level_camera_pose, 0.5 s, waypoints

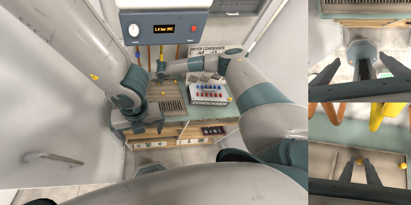R 40 602 671, -4 87 49, 100 0 9, 32. L -49 401 145, 0 100 0, 97 0 22, 128. Camera 633, 0 80 60, 100 0 0
R510651418496587549600500509032 L488600286500600500597500522128

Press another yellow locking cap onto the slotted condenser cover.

R510651418496586550600500508000
